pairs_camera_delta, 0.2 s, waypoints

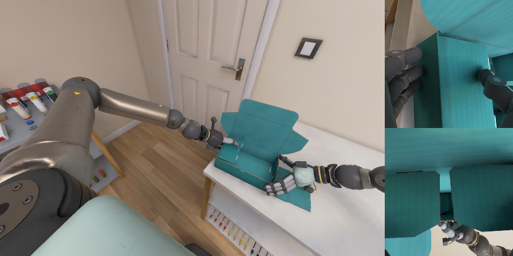R 331 184 603, -71 14 69, -50 59 -63, 126, tips 0 -94 132, 23 90 136, 0 90 136, -23 94 134. L 171 76 681, 76 30 58, 62 -6 -78, 69, tips 0 46 145, 23 -40 147, 0 -40 147, -23 -44 147. Base. Head 29 43. Camera 1393, 0 -72 -69

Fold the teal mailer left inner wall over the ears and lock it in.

R: position x=+0 y=+0 z=+0 rotation rx=+0.2 ry=-0.1 rz=+0.0 thumb thumb_x=+0 thumb_y=-1 thumb_z=-1 index index_x=+0 index_y=+1 index_z=+0 middle middle_x=+0 middle_y=+0 middle_z=+0 ring ring_x=+0 ring_y=+1 ring_z=-1 | L: position x=+0 y=+1 z=+1 rotation rx=+0.4 ry=-0.7 rz=+0.0 grip=-2 thumb thumb_x=+0 thumb_y=-3 thumb_z=+0 index index_x=+0 index_y=+0 index_z=+0 middle middle_x=+0 middle_y=+0 middle_z=+0 ring ring_x=+0 ring_y=+3 ring_z=+0 | base forward=+0 left=+0 turn_left=+0.0
